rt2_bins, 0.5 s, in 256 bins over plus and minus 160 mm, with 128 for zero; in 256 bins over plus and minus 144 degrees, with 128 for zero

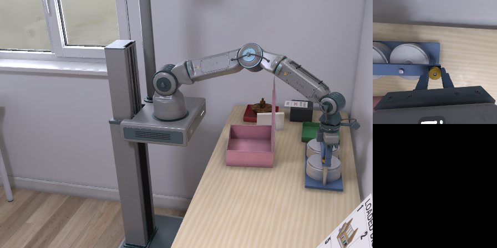R 726 -168 131, 1 -1 -100, 14 -99 1, 29. Base. Camera 634 -1628 958, -27 86 -43, 96 27 -5

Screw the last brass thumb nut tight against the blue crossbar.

0 128 128 128 128 128 128 145 128 128 128
